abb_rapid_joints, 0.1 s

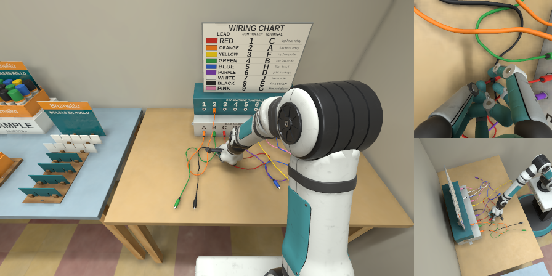R joints -9 22 122 16 15 47, 586 99 850, 36 12 -93, 58 -80 12, 27, tips 0 24 107, 27 -9 147, 17 23 146, 4 -12 124, 23 9 79. Torso joints 608. Base. Head 0 45. Camera 23 187 1557, 71 0 -71, 0 -100 0
MoveAbsJ [-8.7,22.3,121.6,15.8,14.7,47.0], vmax, fine, tool0;
g_MoveTo 27.4;
Set_thumb [0.0,24.5,106.6];
Set_index [27.2,-8.7,146.6];
Set_middle [16.7,22.8,146.3];
Set_ring [3.7,-11.8,124.0];
Set_little [23.2,9.2,78.9];
Set_torso [608.4];
Set_base [0.0,0.0,0.0];
Set_head [0.1,45.0];

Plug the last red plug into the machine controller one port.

g_MoveTo 31.2;
Set_thumb [0.0,28.4,99.6];
Set_index [20.7,-6.8,147.1];
Set_middle [12.7,17.8,147.3];
Set_ring [12.6,-16.4,111.7];
Set_little [21.1,6.9,91.7];
